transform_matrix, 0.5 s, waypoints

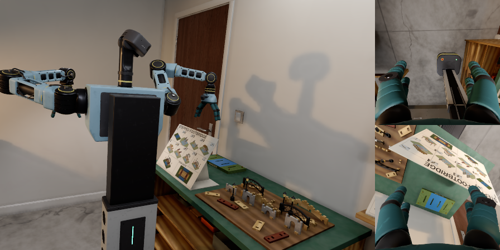R 134 -509 359, 0 0 -100, 87 50 0, 112, tips 19 -66 131, 19 66 131, -19 66 131, -19 -66 131. L 451 210 308, 0 0 -100, 0 -100 0, 112, tips 19 66 131, 19 -66 131, -19 -66 131, -19 66 131. Base. Camera -1087 314 567, 85 -49 -18, -48 -87 9
right matrix: -0.501 0.865 -0.001 0.134 0.865 0.501 -0.003 -0.509 -0.002 -0.003 -1.000 0.359; gripper: 0.112; thumb: 0.019 -0.066 0.131; index: 0.019 0.066 0.131; middle: -0.019 0.066 0.131; ring: -0.019 -0.066 0.131
left matrix: 1.000 0.001 -0.002 0.451 0.001 -1.000 0.000 0.210 -0.002 0.000 -1.000 0.308; gripper: 0.112; thumb: 0.019 0.066 0.131; index: 0.019 -0.066 0.131; middle: -0.019 -0.066 0.131; ring: -0.019 0.066 0.131
base: 0.000 0.000 0.000

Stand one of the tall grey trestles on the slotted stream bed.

right matrix: -0.307 0.952 0.002 -0.061 0.952 0.307 -0.003 -0.509 -0.004 0.001 -1.000 0.323
left matrix: 1.000 0.001 -0.001 0.449 0.001 -1.000 0.001 0.209 -0.001 -0.001 -1.000 0.309
